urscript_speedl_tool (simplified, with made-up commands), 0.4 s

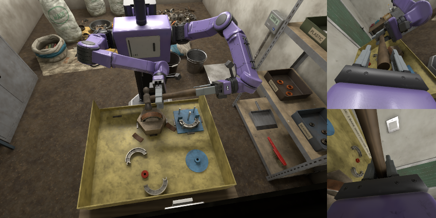R -15 532 386, 0 0 -100, -14 -99 0, 26. L 146 502 432, -98 17 -8, 5 66 75, 58. Base. Camera 756, 0 83 56, 100 0 0

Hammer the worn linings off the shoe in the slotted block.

right: speedl(in_tool([0.000, 0.000, 0.000, 0.00, 0.00, 0.00]), a=5)
right: rq_move(209)
left: speedl(in_tool([0.000, -0.001, 0.026, 0.00, 0.00, 0.00]), a=5)
left: rq_move(99)
set_base([0.000, 0.000, 0.000])
